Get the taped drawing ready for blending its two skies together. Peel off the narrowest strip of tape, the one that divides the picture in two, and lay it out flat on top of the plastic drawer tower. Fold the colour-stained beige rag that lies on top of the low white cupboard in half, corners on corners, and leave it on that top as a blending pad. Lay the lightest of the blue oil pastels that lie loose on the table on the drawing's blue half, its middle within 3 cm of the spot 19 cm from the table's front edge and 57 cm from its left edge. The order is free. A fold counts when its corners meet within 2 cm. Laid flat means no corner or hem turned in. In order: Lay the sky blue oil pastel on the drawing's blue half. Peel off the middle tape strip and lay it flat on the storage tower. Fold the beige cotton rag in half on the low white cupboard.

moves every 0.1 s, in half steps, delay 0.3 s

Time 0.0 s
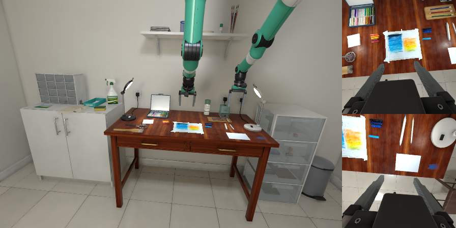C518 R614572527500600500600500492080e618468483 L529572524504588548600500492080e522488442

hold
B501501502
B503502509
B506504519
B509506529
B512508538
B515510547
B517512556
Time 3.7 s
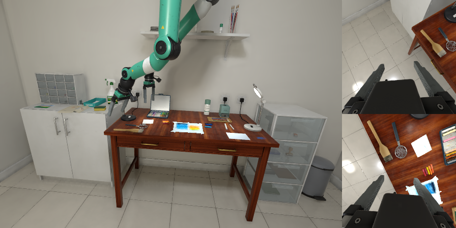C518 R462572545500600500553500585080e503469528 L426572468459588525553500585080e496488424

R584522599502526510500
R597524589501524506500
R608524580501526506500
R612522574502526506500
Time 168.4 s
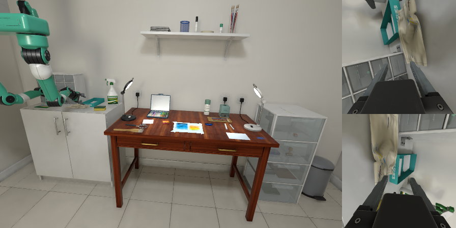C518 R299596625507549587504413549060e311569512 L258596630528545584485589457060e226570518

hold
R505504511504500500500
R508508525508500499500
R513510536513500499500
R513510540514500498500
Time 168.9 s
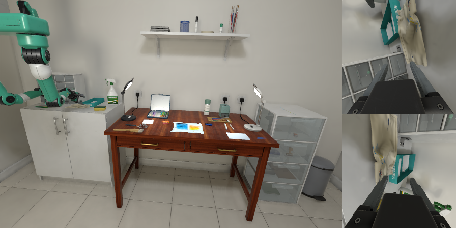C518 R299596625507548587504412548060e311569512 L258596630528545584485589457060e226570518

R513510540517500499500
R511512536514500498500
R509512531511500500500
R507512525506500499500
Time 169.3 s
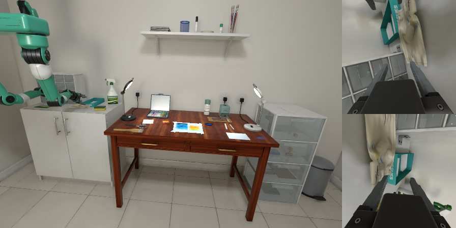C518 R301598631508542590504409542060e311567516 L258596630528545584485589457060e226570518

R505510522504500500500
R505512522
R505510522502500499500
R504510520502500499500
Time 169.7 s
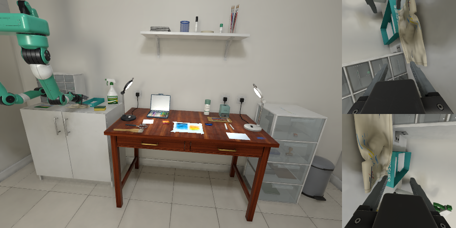C518 R303600636508536593503407536060e311565520 L258596630528545585485589457060e226570518

R502508514
hold
hold
hold
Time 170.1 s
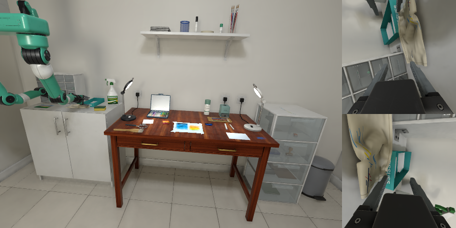C518 R303601639508535593503406535060e310563524 L258596630528545585485589457060e226570518

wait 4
R502500504
R501500506
R501500508
R499502509
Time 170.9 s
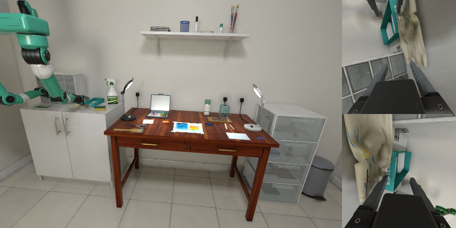C518 R303602640508535593503406535060e310563525 L258596630528545584485589457060e226570518

R501504506
R500508504
R502508504
R501510502
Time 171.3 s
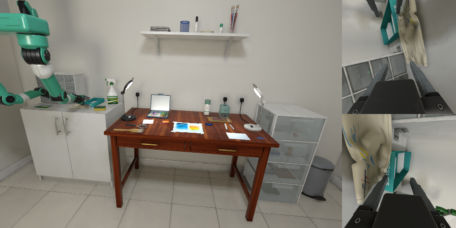C518 R303602641508535593503406535060e310561526 L258596630528545584485589457060e226570518

R501510502
R498512501
R498512501
R498512501
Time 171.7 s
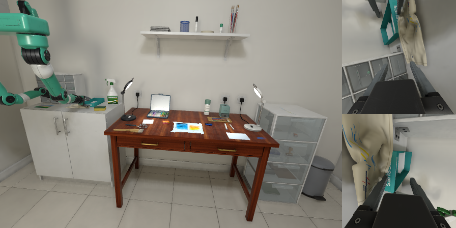C518 R303603642508535593503406535060e310561528 L258596630528545584485589457060e226570518

R500508500
hold
hold
R501504497500500500500
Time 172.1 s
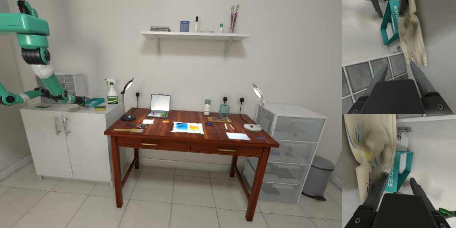C518 R303605642508535593503406534060e309560529 L258596630528545584485589457060e226570518

hold
hold
hold
hold
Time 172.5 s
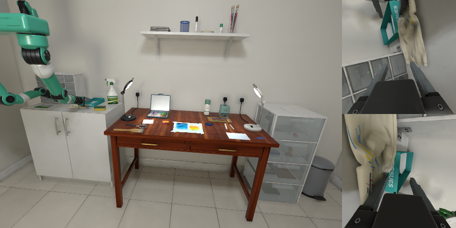C518 R303605642508534594503406534059e309560529 L258596630528545584485589457060e226570518

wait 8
R501500497
R501496497
R500492496
R500488496
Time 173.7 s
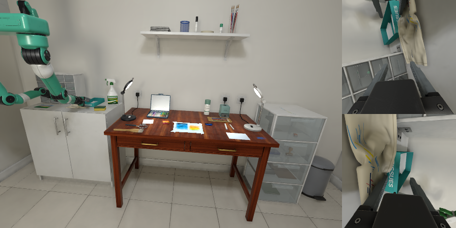C518 R303605642508534594503406534059e309560529 L258596630528545584485589457060e226570518

R500484496
R499482494497500499500
R498480490
R496480486496500500500
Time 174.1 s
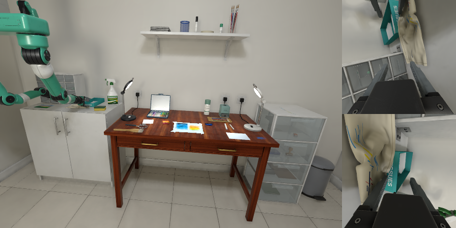C518 R303603641508534594503406534060e310561527 L258596630528545584485589457060e226570518

R494482476496500500500
R493484468494500501500
R490486461494500501500
R488488457492500501500
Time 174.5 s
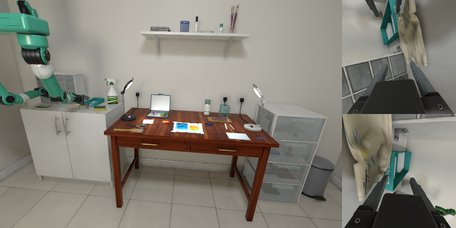C518 R303600638508537593503407537060e310563524 L258596630528545584485589457060e226570518

R487490455
R487490455494500501500
R489492455494500501500
R491490458494500501500
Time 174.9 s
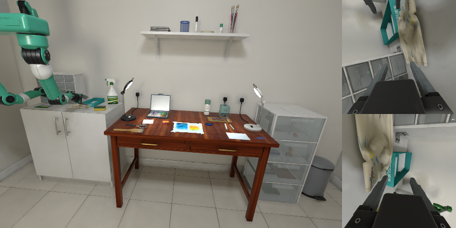C518 R301598632508540591503408540060e311567517 L258596630528545584485589457060e226570518

R492494471
R496496485
R498500496498500501500
R500500500
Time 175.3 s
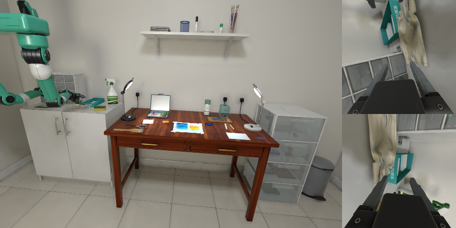C518 R299597625508543590503410543060e311569511 L258596630528545584485589457060e226570518

hold
hold
R506488478506500499520 L488504507502504499460
R511476454511500500500 L476506515506508498460
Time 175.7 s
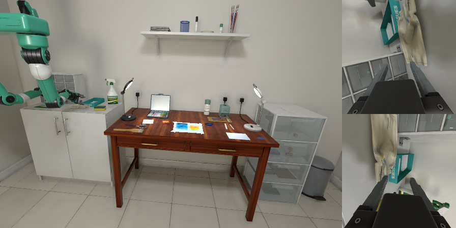C518 R299597625508544589504410544060e311570511 L258596630528545584485589457060e226570518

R513466434514500498500 L466510521507510497460
R514462426514500498500 L462510523507510497460
R514462426516500497500 L463512525507510495464
R514464426517500499500 L463512525507510495500
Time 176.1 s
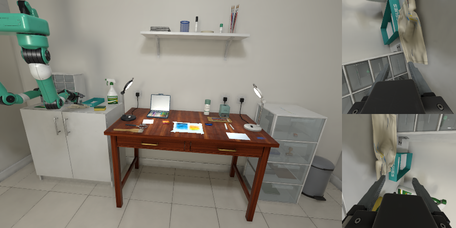C518 R300594619508540591503408540080e313572504 L255597631532543584484590460036e224570519

R516468421517500499500 L467516521507510497500
R520472415514500498500 L469520518507508497500
R522476410513500499500 L473522518506508498500
R523478407513500499500 L475526517506508498500
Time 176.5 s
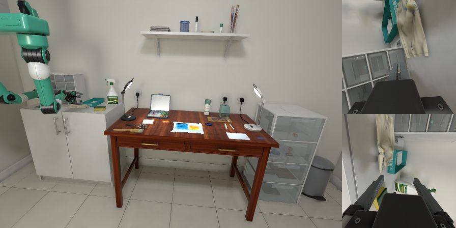C518 R303588607508532594503405532080e316574491 L249599635538539584485592464000e221568523

R522478405513500499500 L477526518506510498500
R522480410513500499500 L478528516506508498500
R515484435 L483520512504506498500
hold
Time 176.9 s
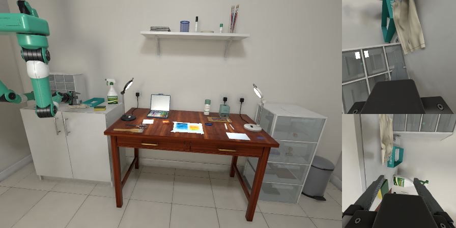C518 R307584592508526596502403525080e322574475 L245603638542536583484593468000e219566527

hold
L499500503
hold
hold
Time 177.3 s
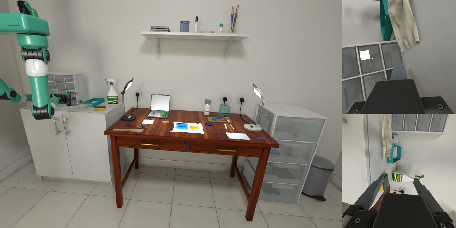C518 R308582584508522597502402522080e326572467 L243606639545534583484594470000e217564531

L503484488501496502500
L505468476501492502540
L508456462501486502540
L507454456500484500540
L509452444502482499540
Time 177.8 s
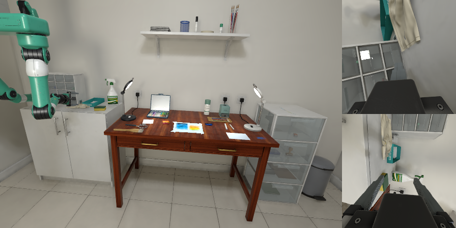C518 R308582584508522597502402522080e326572467 L243604638543534583484594470000e218566528

L508450433504482498540
L509450420506480498540
L510452413507480497535
L510456411507478497500
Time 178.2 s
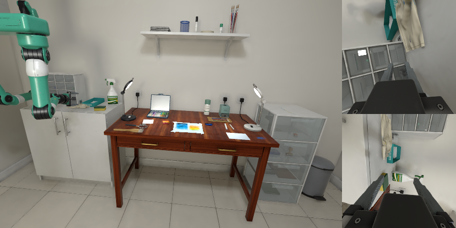C518 R308582584508522597502402522080e326572467 L245595628534534588487594469052e220571515

L510460411507478497500
L508466412507480497500
L507472410509482496500
L504478409510482498500
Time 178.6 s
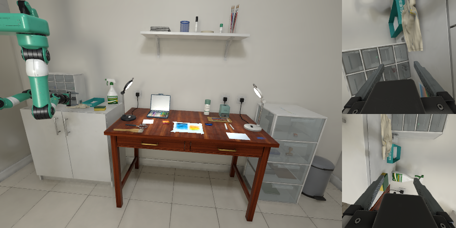C518 R308582584508522597502402522080e326572467 L246589616525531592491595470080e220574499

L504482409510482498500
L504484409508482499500
L502484414508484499500
L501488436506488499500
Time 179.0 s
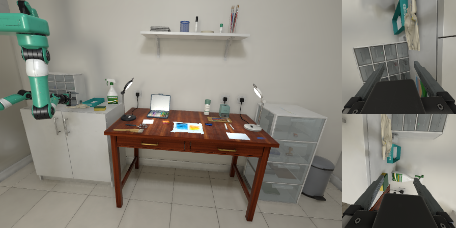C518 R308582584508522597502402522080e326572467 L247584599514526596496597475080e216574485

hold
L500498489502498499500
hold
hold
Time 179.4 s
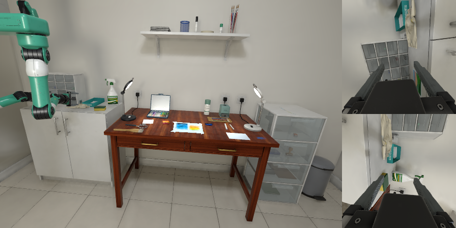C518 R308582584508522597502402522080e326572467 L247582589508523597498597477080e210573478

L500502500
hold
hold
L501502502
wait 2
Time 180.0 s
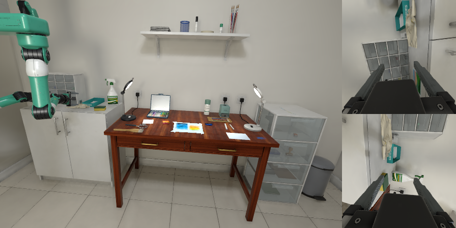C518 R308582584508522597502402522080e326572467 L247582589508522597498597478080e210573478

hold
hold
hold
hold
hold
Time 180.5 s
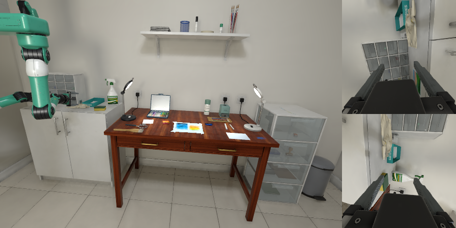C518 R308582584508522597502402522080e326572467 L247583589508522597498597478080e210573478

hold
hold
hold
hold
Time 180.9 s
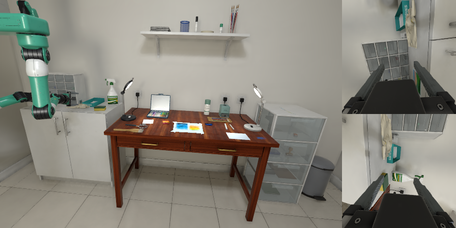C518 R308582584508522597502402522080e326572467 L247583589508522597498597478080e210573478

done
